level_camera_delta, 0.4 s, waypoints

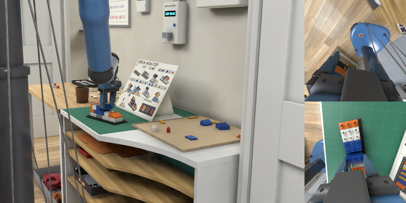R -214 379 1802, -10 99 9, 70 1 71, 47. L -573 352 1535, -2 100 -8, 90 -1 -43, 94. Base. Camera 451, 0 19 98, 100 -1 0

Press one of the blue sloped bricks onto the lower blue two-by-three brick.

R495506506499500498490 L500500500 B500500500
